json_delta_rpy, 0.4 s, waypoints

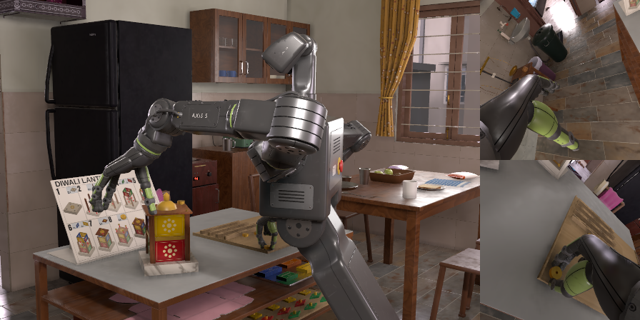R 237 -453 23, 0 0 -100, 92 -39 0, 20, tips 15 23 125, 24 57 126, 6 58 125, -10 40 66, -21 40 59. L 312 399 326, 1 0 -100, -100 0 -1, 96, tips 15 12 123, 21 -106 124, 4 -106 125, -13 -107 122, -28 -104 102. Base. Camera -273 1419 574, 31 -94 -12, -95 -31 1

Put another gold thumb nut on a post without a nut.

{"right": {"position": {"x": -0.6, "y": 0.1, "z": -0.7}, "rotation": {"roll": 0.0, "pitch": 0.1, "yaw": 0.0}, "grip": 0.03, "thumb": {"thumb_x": 0.9, "thumb_y": 12.1, "thumb_z": -2.4}, "index": {"index_x": -1.3, "index_y": -5.3, "index_z": -1.7}, "middle": {"middle_x": 0.1, "middle_y": -3.9, "middle_z": -1.3}, "ring": {"ring_x": 0.0, "ring_y": 0.0, "ring_z": -2.0}, "little": {"little_x": 0.2, "little_y": 0.0, "little_z": -0.9}}, "left": {"position": {"x": 0.1, "y": -0.2, "z": 0.1}}, "base": {"forward": -0.1, "left": 0.0, "turn_left": 0.0}}
